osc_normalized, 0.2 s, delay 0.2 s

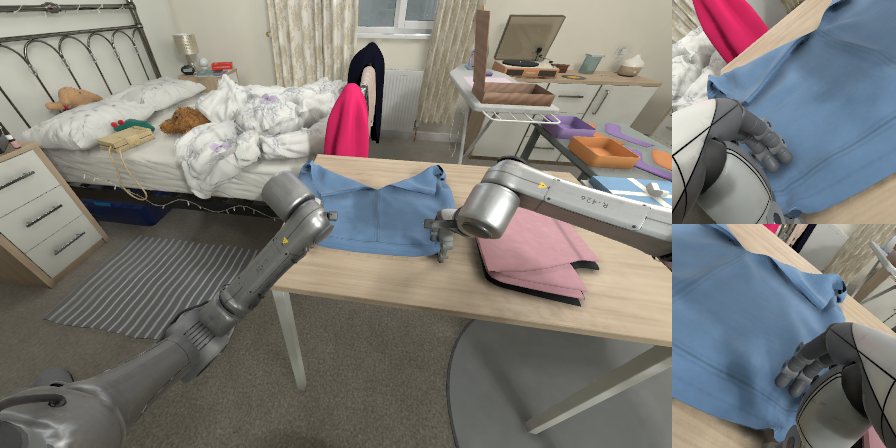R 650 -166 777, 4 0 -100, 100 0 4, 54, tips 13 15 134, 25 86 136, 6 86 135, -11 86 132. L 646 156 777, 4 0 -100, -100 0 -4, 53, tips 13 -16 134, 24 -85 135, 7 -85 135, -11 -86 132. Base. Camera 139 13 1257, 75 13 -65, 16 -99 0

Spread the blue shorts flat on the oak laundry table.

[0.000, 0.000, 0.000, 0.000, 0.000, 0.000, 0.10, 0.007, 0.024, 0.000, 0.005, -0.025, -0.004, 0.000, -0.025, 0.000, 0.002, -0.032, -0.001, 0.001, 0.000, -0.006, 0.000, 0.000, 0.000, 0.30, 0.002, -0.031, -0.002, 0.002, 0.025, 0.001, 0.000, 0.022, 0.000, 0.000, 0.026, -0.001, 0.000, 0.000, 0.000]
